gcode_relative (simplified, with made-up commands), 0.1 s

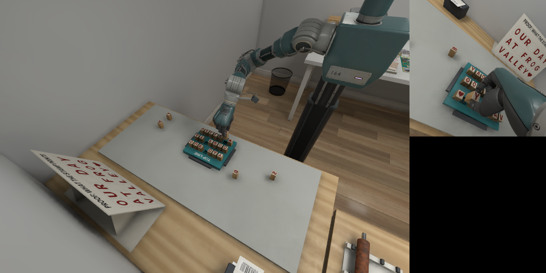R 392 -349 923, 0 1 -100, 100 -2 0, 8, tips 15 28 125, 16 58 126, 6 44 64, -10 41 57, -21 41 52. Base. Camera 947 -90 1572, -56 -38 -74, -52 85 -4

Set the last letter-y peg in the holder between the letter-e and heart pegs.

G91 G1 X0.0 Y0.1 Z-5.7 A0.0 B0.0 C0.0 S0.0
